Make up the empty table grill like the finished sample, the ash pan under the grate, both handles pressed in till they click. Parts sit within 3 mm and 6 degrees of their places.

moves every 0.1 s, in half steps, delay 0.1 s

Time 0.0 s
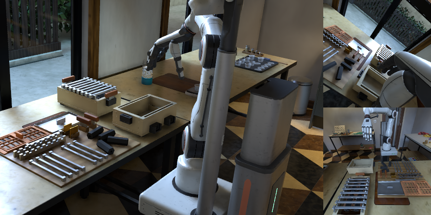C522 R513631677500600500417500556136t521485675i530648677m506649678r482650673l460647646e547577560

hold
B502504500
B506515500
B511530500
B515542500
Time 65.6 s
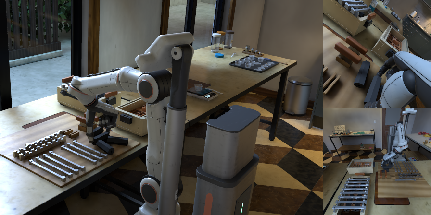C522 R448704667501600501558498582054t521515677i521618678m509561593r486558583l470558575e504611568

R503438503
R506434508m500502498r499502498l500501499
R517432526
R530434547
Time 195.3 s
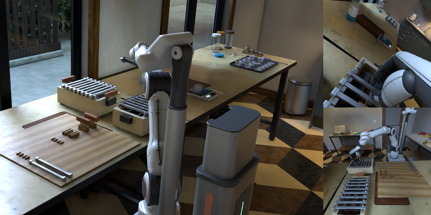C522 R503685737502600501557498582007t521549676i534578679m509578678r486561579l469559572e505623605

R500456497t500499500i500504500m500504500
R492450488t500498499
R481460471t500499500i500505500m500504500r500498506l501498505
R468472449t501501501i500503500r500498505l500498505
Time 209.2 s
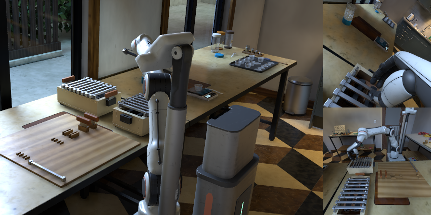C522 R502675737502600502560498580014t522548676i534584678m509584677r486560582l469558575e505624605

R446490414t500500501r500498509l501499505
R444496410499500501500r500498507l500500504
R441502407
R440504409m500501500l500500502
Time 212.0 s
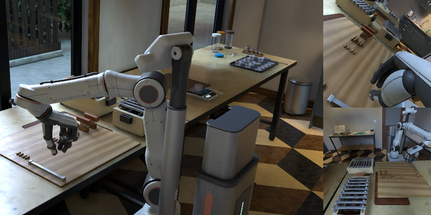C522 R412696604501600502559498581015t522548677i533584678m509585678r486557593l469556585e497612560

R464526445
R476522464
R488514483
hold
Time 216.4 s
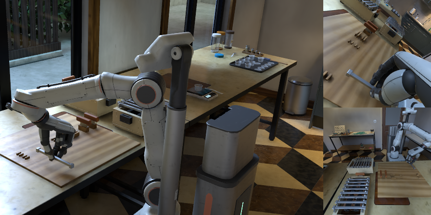C522 R416697608499600500558501581005t521553677i534578678m509579678r485560580l469560572e500611561

R558468587
R560470588
R561472590
R561474590
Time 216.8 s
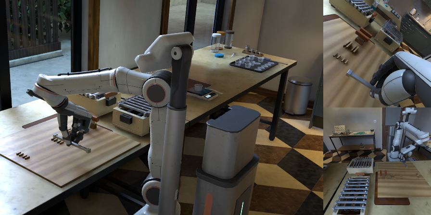C522 R429690627499600499558501581005t521553677i534578678m509579678r486561579l469560572e509610560

R560476591
R560476591
R558476590
R560478588
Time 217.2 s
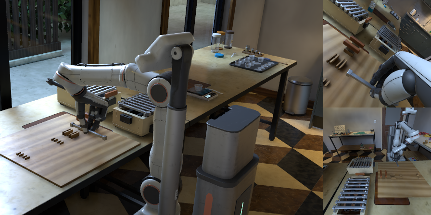C522 R442686647499600499558501581005t521553677i534578678m509579678r486561579l469560572e512610560

R561480590
R560480591
R558480590503500500500
R560482591
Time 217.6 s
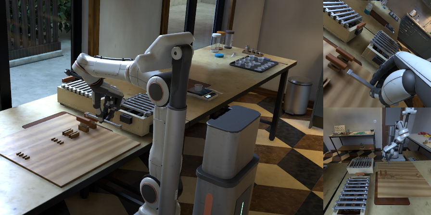C522 R455682666499600499558502581005t521553677i534578678m509579678r486561579l469560572e511610562

R560482591
R560484591
R558484590
R561484593
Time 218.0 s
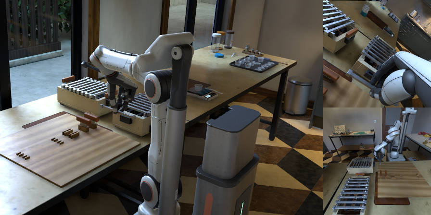C522 R468678686499600499558501581005t521553677i534578678m509579678r486561579l469560572e508611568

R561486593
R560486591
R557488591
R560488591
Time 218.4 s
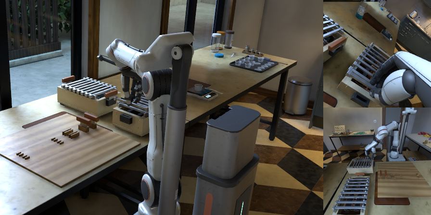C522 R482676705499600499558501581005t521553677i534578678m509579678r486561579l469560572e505613580

R561490593
R561490593
R559494593
R558496590
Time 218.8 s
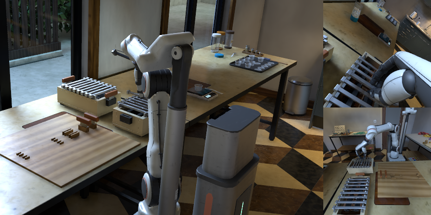C522 R496674725499600499558501581005t521553677i534578678m509579678r486561579l469560572e505619596

R558500590
R557504586
R548512575
R535520554
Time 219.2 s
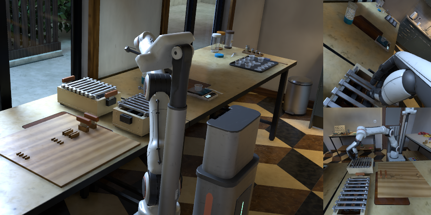C522 R508676743499600499558501581005t521553677i534578678m509579678r486561579l469560572e506629613

R520528532
R506524514
hold
hold
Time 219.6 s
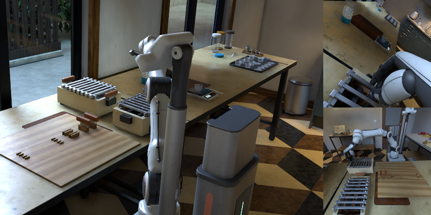C522 R511681748500600500558501581005t521553677i534578678m509579678r486561579l469560572e507632616

hold
hold
hold
R498498496
Rt502519494i498490497
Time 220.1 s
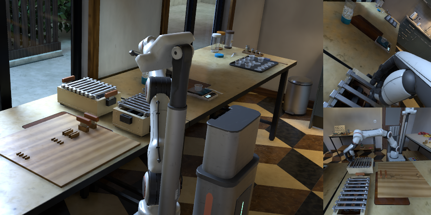C522 R511680748500600500558500581005t521553677i534578678m509579678r486561579l469560572e507632616

hold
hold
R500496497501500499500
R500496494503502497500
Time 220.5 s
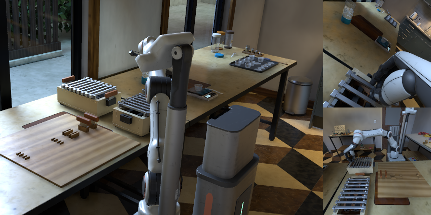C522 R510681748500600500558500581005t521553677i534578678m509579678r486561579l469560572e507631616

R498498493503502497500
hold
R500502497501500499500
R501504499
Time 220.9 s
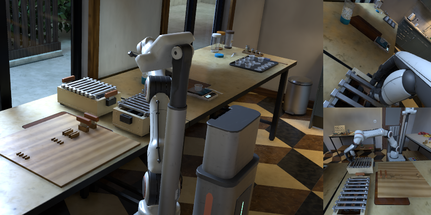C522 R510681747502600502559498581005t521553677i534578678m509579678r486561579l469560572e507630614

R500504497
R500504497
R500506497
R500506497
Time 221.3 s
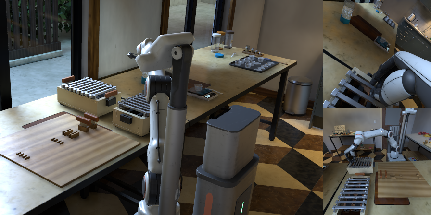C522 R510683747502600502559497581005t521553677i534578678m509579678r486561579l469560572e507630614

R500504497
R500504497
R500506497
hold
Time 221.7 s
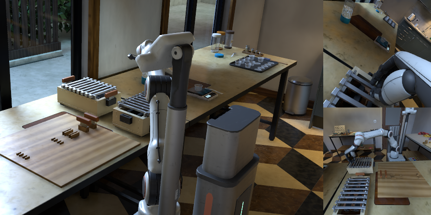C522 R510684747502600502559497581004t521553677i534578679m509579678r486561579l469560572e507630614

hold
hold
R501500499t502514496i498492497m499493497
R503498500t501505499i499497499m500497499
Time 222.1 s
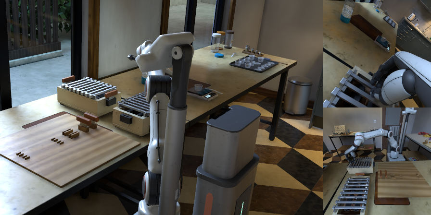C522 R510685747502600502559497581004t521553677i534578679m509579678r486561579l469560572e507630614

R504498504t500499500i500501500m500501500
R504496504i500502500m500502500
R504494504t500499499i500503500m500503500
R504488501t500499499i500503500m500503500
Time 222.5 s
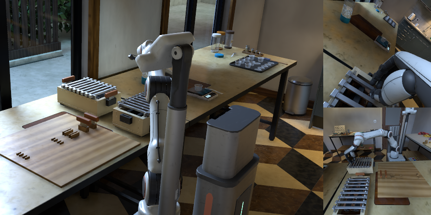C522 R511684748502600502559498581010t520549678i533580678m509581678r486561579l469560572e507631615

R503472500t501497499i500506500m500505500r500499502l500499502
R498454496t501494499i500509500m500508500
R484454488r500497508l501497507
R467464477t500497500i500504500r500498506l502496506
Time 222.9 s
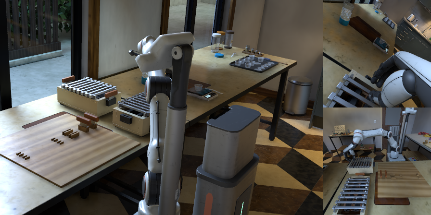C522 R510677748502600502559497581024t521543677i533589678m509588678r486559583l469558575e506631615

R443474464l501498507
R429482453501500499500t500501500r500500503l501499505
R416490446r500500503l500501504
R417494445r500500503l501500503
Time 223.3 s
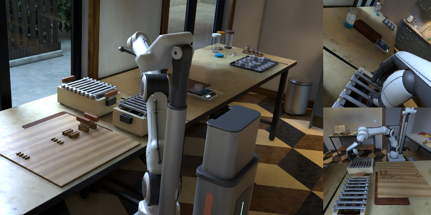C522 R495673739502600503559496581025t521543677i533590678m509590678r486558589l470555583e502626608

R413498444500500500500r500500503
R413500444r500500503
R413502444500498500500
R416504444r500499502
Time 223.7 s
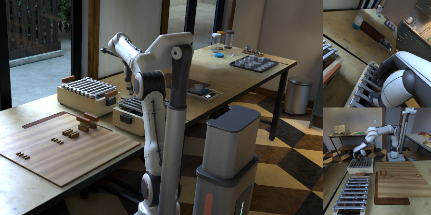C522 R476673728503600505559495581025t521543677i533590678m509590678r486558593l470555585e497622599

R413508444500500500500
R416510446
R414514445499498499500
R417516445
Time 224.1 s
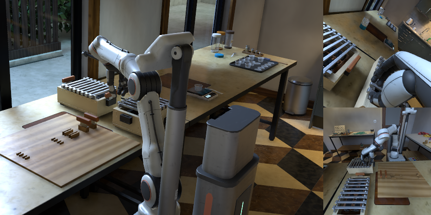C522 R457676716504600505559494581025t521543677i533590678m509590678r486557594l470555585e492620594

R414520445500500500500
R419524446
R429530453500500500500
R439534460
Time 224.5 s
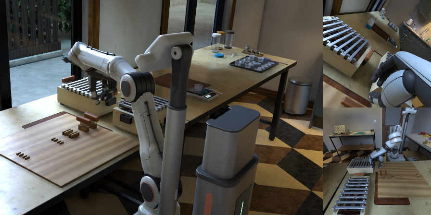C522 R439681705504600506559492581025t521543677i533590678m509590678r486557594l470555585e487621591

R458536472
R477532484
R493518493
hold
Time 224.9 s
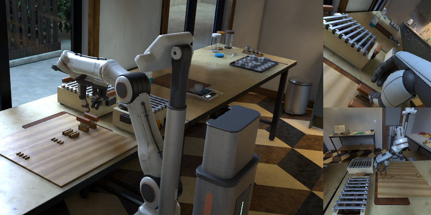C522 R433688701504600506559492581025t521543677i533590678m509590678r486557594l470555585e484622591

hold
hold
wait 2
R503498500
hold
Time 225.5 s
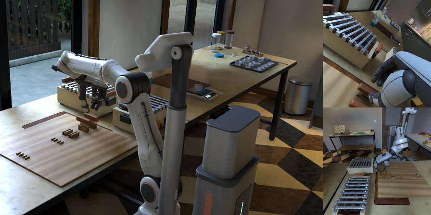C522 R433688701504600506559493581025t521543677i533590678m509590678r486557594l470555585e484622591

R503498500
hold
hold
hold
R501520499
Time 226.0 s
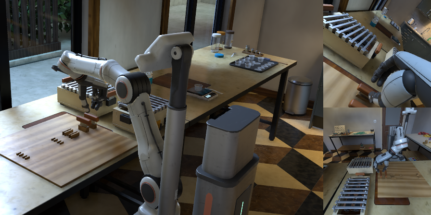C522 R433688701504600506559493581025t521543677i533590678m509590678r486557594l470555585e484622591

R503540497
R503544497
R501534499
R501520499
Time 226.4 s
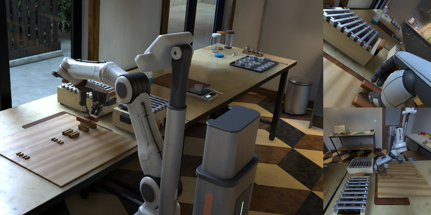C522 R433697701504600506558493581025t521543677i533590678m509590678r486557594l470555585e484622592

R501506499
hold
hold
Ri500498500m500499500
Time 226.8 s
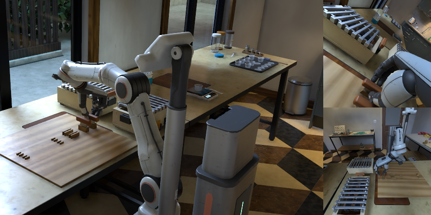C522 R433698701504600506559493581025t521543677i533590678m509590678r486557594l470555585e484622592

Rt500505500i500494500m500494500
hold
Rt500505500i500494500m500494500
Rt500501500i500494500m500494500
Rt500501499i500498499m500499499
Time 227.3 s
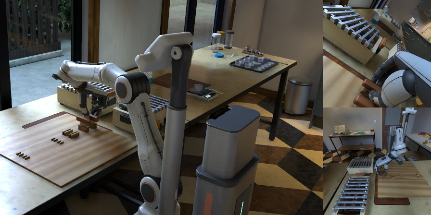C522 R433698701504600506559493581015t521547677i534583679m509584679r486557594l470555585e484622592

Rt501516495i499493497m500493496r500501498l500500498
Rt503531489i497488494m499488493r500500496l500500496
Rt504537485i497483493m499484492r500500496l501500496
Rr500500496l501501496
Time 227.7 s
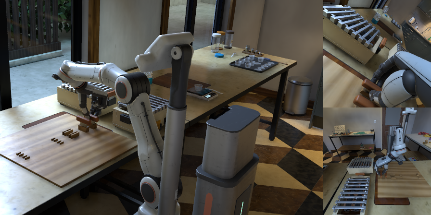C522 R433698701504600506559493581012t521549676i533582678m509582678r486557591l470555582e484622592

Rt504535486m499483492r500500496l501501496
Rr500500496
Rr500501496l500501497
Rr500501496l500501497
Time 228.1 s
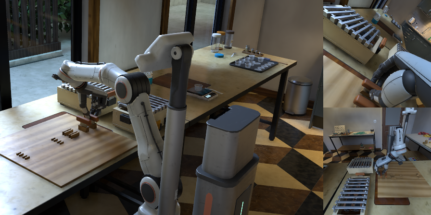C522 R433698701504600506559493581012t521549676i534582678m510582678r486557586l470556577e484622592

R501484499
R501462499r499501497l500501497
R503440500
R506430503r499502498l500501498
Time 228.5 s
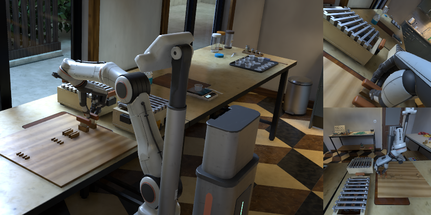C522 R433693701504600506558493581012t521549676i534582678m510582678r486558582l469558574e484622591

R519426512
R536424526
R554428536t505535486r500502498l500501500
R568438544
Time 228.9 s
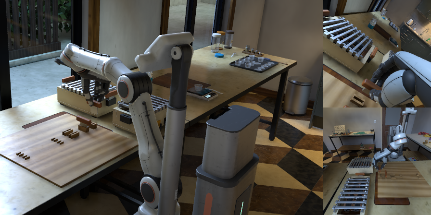C522 R439677705504600506559493581012t521549676i534582678m510582678r486560580l469559573e487621592

R575452551
R581462554
R583468555
R583472555
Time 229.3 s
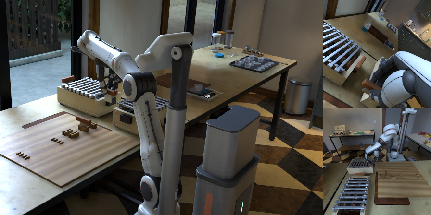C522 R455667716504600505558494581012t522549676i534582678m510582678r486561579l469560572e491622597

R586478558
R586484558
R586488555
R587490556
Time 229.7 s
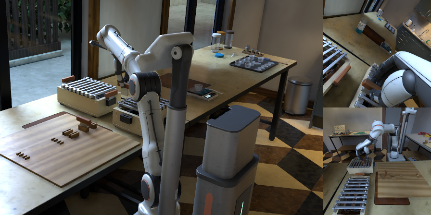C522 R474663729504600505558494581012t522549676i534582678m510582678r486561579l469560572e496625604

R586494558
R584498556
R584502556
R587504556
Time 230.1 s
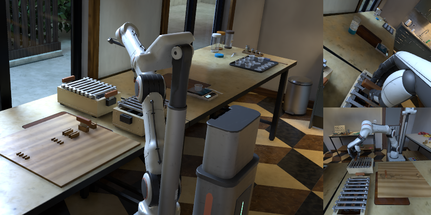C522 R493663742504600505558494581012t522549676i534582678m510582678r486561579l469560572e501631614

R583512555
R583516555
R573524548
R559532539
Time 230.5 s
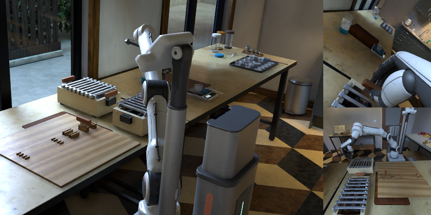C522 R511666754504600505558494581011t522549676i534582678m510582678r486561579l469560572e506641625

R535536524
R516536509
R503524500
R500508497
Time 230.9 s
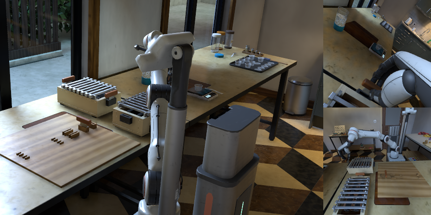C522 R518675758504600505558494581011t522549676i534582678m510582678r486561579l469560572e508641626

hold
hold
hold
hold
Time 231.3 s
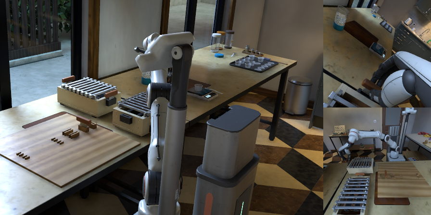C522 R518676758504600506559493581011t522549676i534582678m510582678r486561579l469560572e508641625

hold
R498496496
hold
R498496496
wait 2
